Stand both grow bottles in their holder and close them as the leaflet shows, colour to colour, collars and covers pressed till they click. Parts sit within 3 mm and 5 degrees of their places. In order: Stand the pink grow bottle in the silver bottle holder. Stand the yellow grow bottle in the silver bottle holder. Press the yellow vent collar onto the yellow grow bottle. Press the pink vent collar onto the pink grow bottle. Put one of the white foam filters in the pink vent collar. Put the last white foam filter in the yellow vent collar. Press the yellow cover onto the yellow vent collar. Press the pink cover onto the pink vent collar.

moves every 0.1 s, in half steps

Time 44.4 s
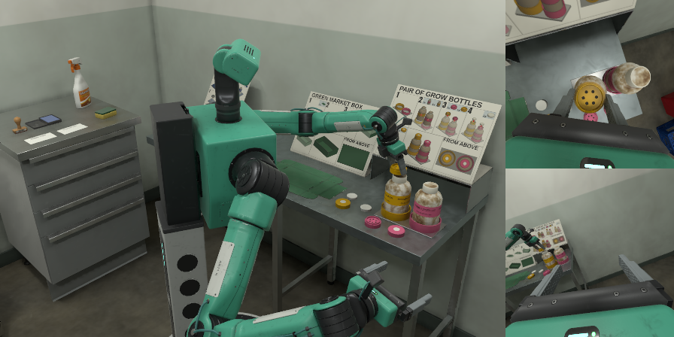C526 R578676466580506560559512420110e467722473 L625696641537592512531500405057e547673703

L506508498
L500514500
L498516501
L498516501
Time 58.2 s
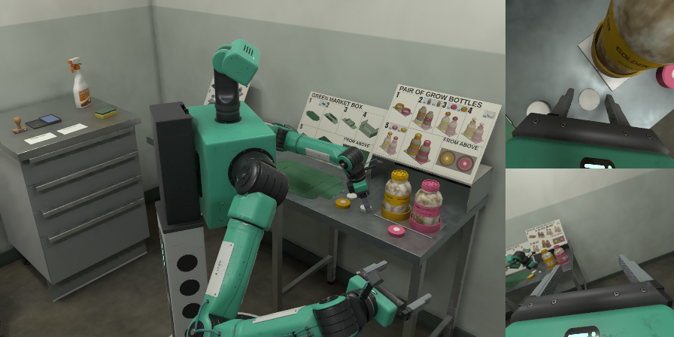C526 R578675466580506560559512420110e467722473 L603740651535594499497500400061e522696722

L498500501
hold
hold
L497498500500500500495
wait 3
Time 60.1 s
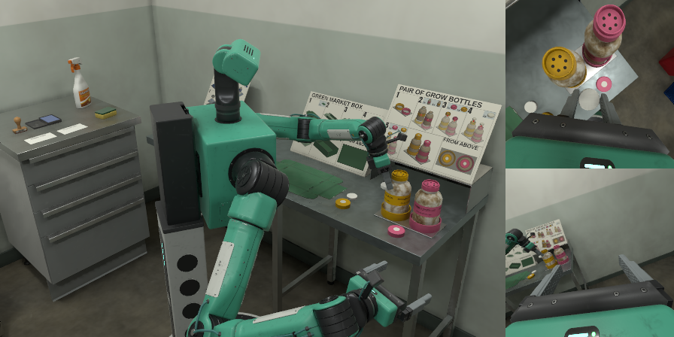C526 R578675466580506560559512420110e467722473 L614700624535594497493500400041e547678700

L576450479
L585460493500502497500
L586474504
L580486512
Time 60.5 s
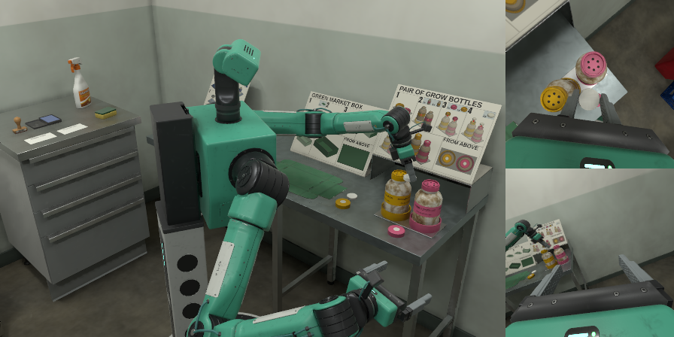C526 R578675466580506560559512420110e467722473 L632692621535594497491500400041e554669690

L560494513
L537496511
L516498507
hold
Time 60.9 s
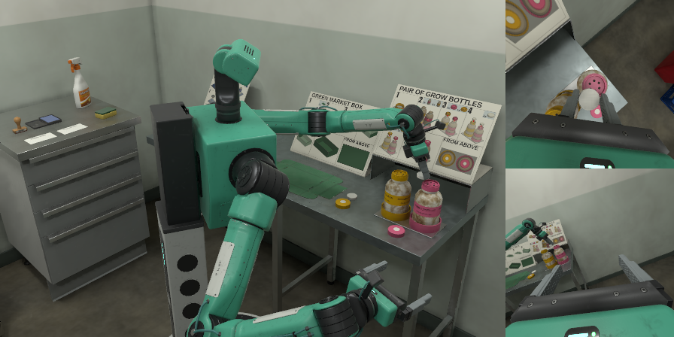C526 R578675466580506560559512420110e467722473 L642691623535593497492500400041e556666685

hold
hold
hold
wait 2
L507498496
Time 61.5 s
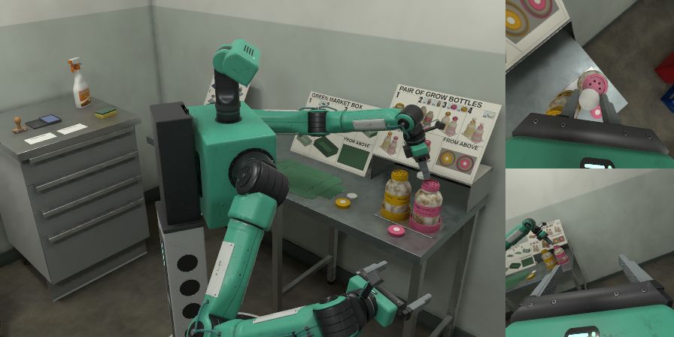C526 R578675466580506560559512420110e467722473 L642692623536593497492500400041e556666686

L518498490
L521500488
L518502488
L512504493
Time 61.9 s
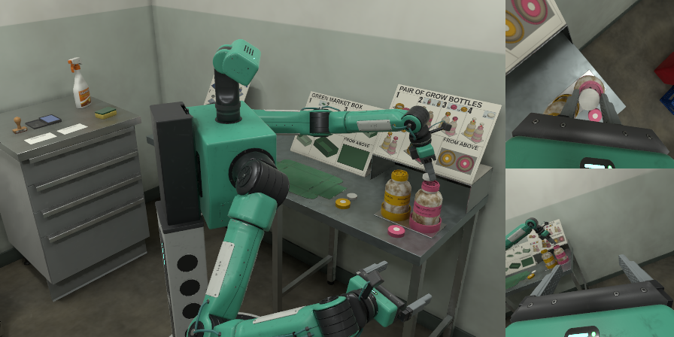C526 R578676466580506560559512420110e467722473 L647692621535593497492500400041e558664681

L507504496
L504506499
L500508500
L497510500
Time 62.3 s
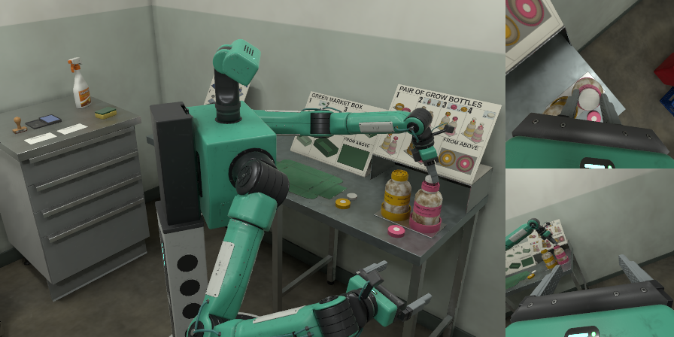C526 R578675466580506560559512420110e467722473 L648694620536593497492500400041e558665679

L497510500
L497510503
L497508503
L498504501
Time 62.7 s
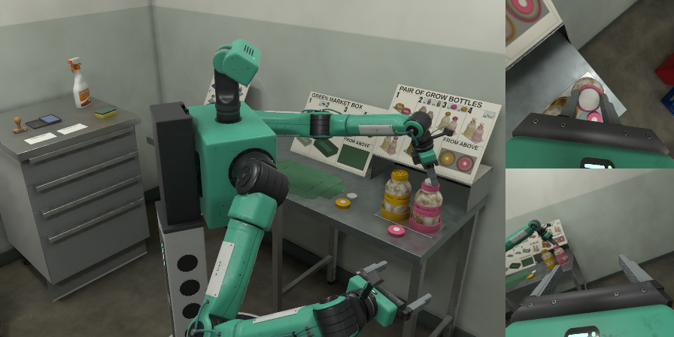C526 R578675466580506560559512420110e467722473 L648696620536593497492500400041e558666679

L498500501500500500514
L498498501500500500512
hold
hold
